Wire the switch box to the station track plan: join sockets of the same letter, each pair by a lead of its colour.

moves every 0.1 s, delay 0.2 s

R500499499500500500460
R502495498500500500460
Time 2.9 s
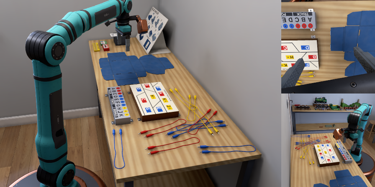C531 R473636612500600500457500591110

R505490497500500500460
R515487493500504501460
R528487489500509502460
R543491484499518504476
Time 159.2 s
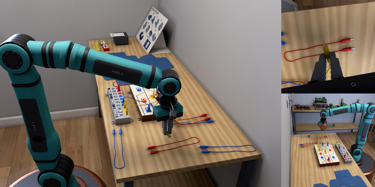C531 R522676471502600498405501470011

R461479535519536501500
R465481536519536499500
R467482536519536497500
R468483537519536495500
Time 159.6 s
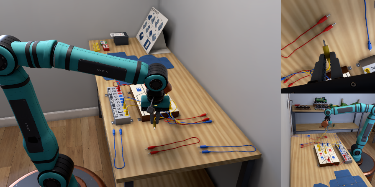C531 R510669482502599517400501508011

R469483538519537493500
R470484540518537491500
R471486541517536490500
R472487541515534489500
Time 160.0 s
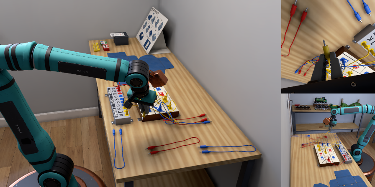C531 R500664494517593532411501546011

R473488540514533488500
R475490538511529488500
R478493534509525489500
R481495531507521491500
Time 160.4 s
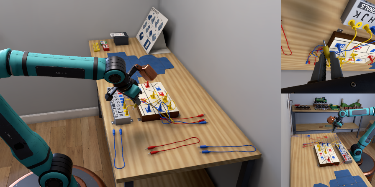C531 R492661506540585535434501575011

R483496530506519491500
R484498530505516492500
R485499531505515492500
R485501531504514493500
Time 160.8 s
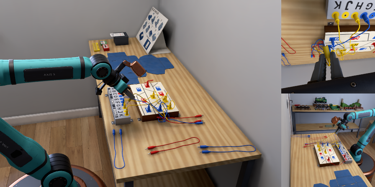C531 R487660516556578528454501589011

R486504531504513493500
R487512531503512494500
R490522530503511494500
R496534522502509496500
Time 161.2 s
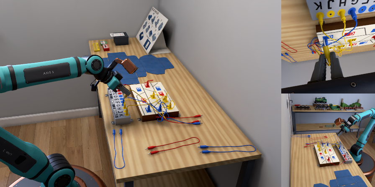C531 R482660525566572522468501595011

R502541512502506497500
R506541503
R507534498
R506523497
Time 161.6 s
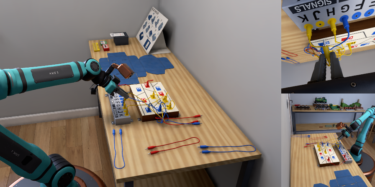C531 R481670532571568517477500597011

R503515497
R502507498
hold
hold
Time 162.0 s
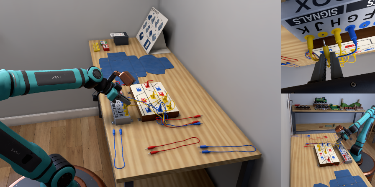C531 R483678531571568517477500597011

hold
hold
hold
R500500501
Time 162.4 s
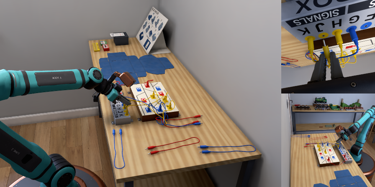C531 R483679531571568517477500597011

hold
hold
hold
R499504500
R500508500
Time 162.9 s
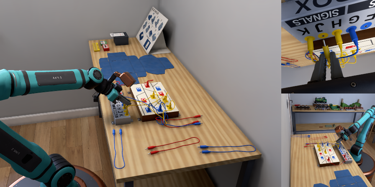C531 R483679531571568517477500597011

R501509500
R503508501
R503505501
R502504501
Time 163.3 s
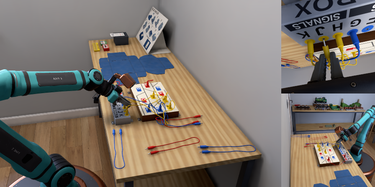C531 R484681531571568517477500597011

R501503500
R500503500
R497503499
R494502498
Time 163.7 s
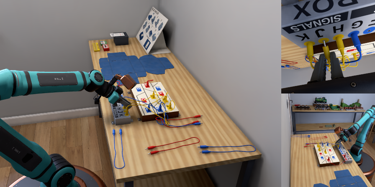C531 R484682531571568517477500597011

R492502498
R491502498
R490502498
R490503498
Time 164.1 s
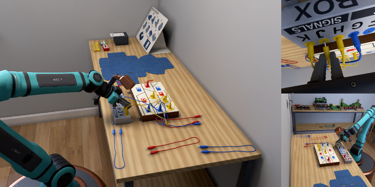C531 R483682531572567517477500597011

R491503498
R492504498
hold
R495505499
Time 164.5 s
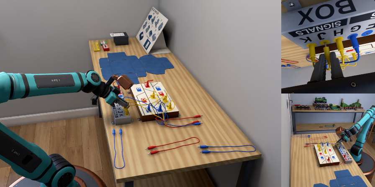C531 R481682530572567517477500597011

R497507499
R498510500
R499512500
R499516500
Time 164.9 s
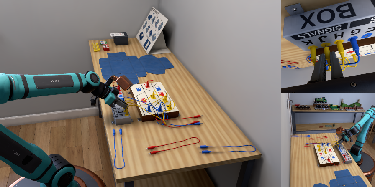C531 R480683530572567517477500597011

R499516500
R500514501
hold
hold
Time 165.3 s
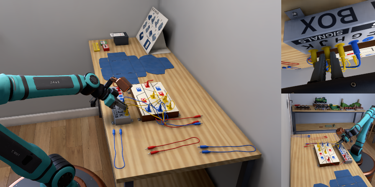C531 R480685530573567517477500597011

hold
R501506501
R500501501499500503510
R500500501499500503507
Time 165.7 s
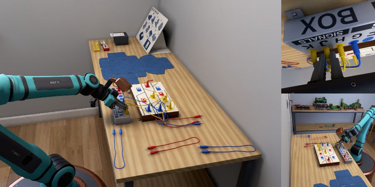C531 R480685530573566517477500597011

R501499501499500502500
R500497500
R499497499
R494493498
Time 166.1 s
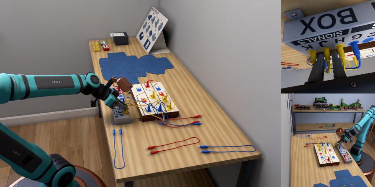C531 R480685530571568517477500597018

R488487497
R481479496
R479472495
R485466495500499500500
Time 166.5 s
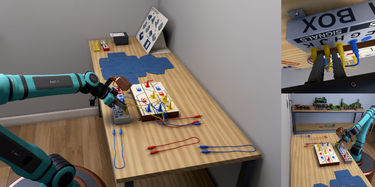C531 R478683530571568516477500597018

R495463495500497502512
R507469496498493504500
R516477497497488507500
R522483498497485508500
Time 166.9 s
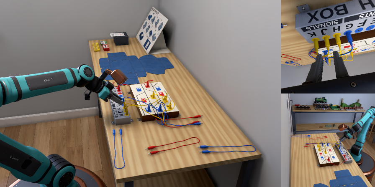C531 R474673528571569518476500597030

R526487499496482509500
R529490499495479510500
R531492499494477510500
R533493500493474511500
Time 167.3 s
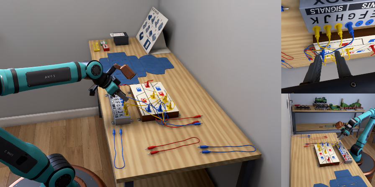C531 R480668527560576525461501592030

R537494500491470512500
R542495500488466513500
R546497499486463514500
R548498499484462513500
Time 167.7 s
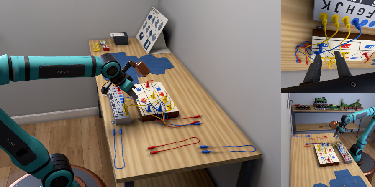C531 R491666527542585533437501577030

R548499498482461512500
R547499498481461510500
R546500498479461508500
R546501498478461506500
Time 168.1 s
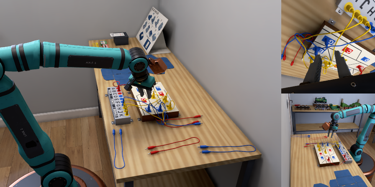C531 R505666526516594529411501546030

R545501498478461503500
R544502498478461501500
R543502498478461498500
R541503498479463497500
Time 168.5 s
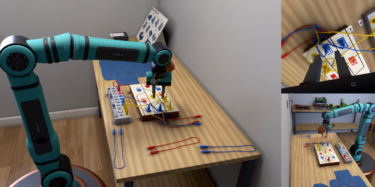C531 R520666525502599510400501505030

R537504499481466495500
R531506499484471495500
R525507499488478495500
R519508499492484496500
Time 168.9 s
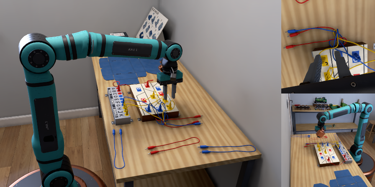C531 R532667525505599489406501466030

R512506500495491497500
R506505500
hold
hold
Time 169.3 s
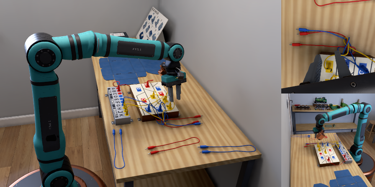C531 R538670525511598481413500451030

hold
hold
R501492499500500500492
R503487500500502500500
R505485500500510500500
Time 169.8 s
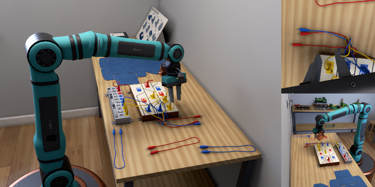C531 R539671525511597481413500450030

R506487500500519500500
R507491500500529500500
R507494500500537500500
R508496501500542500500
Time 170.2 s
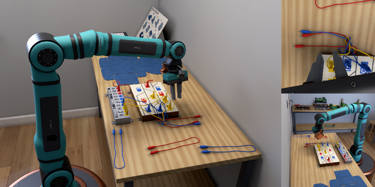C531 R540668525510597480411500454022

R507497501500544500500
R507497501500545500500
R507498501499545500500
R507499501499545500500
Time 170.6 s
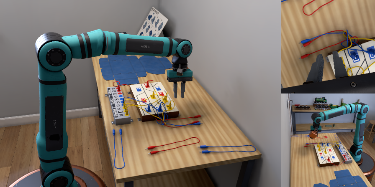C531 R543666525501598478400500497022

R507500501499545500500
R506500500500545500500
R506499500500545500500
R506499500500545500500
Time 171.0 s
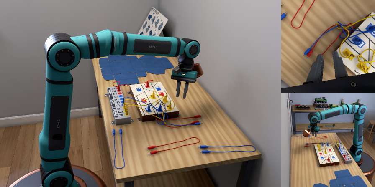C531 R545666525491597479408500538022

R506500501500546501500
R506500501500546501500
R507501501500545501500
R507501501499545500500
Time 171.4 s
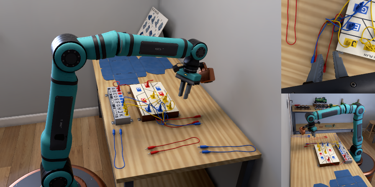C531 R547666525481597487441500581022

R506501500499545500500
R506501501500545500500
R506501501500545500500
R506502501500545500500
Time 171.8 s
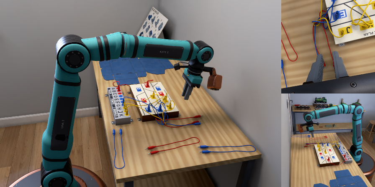C531 R549667526477597497486500599022

R506502501500545501500
R506502501500545501500
R506502501501546500500
R506503501501546500500
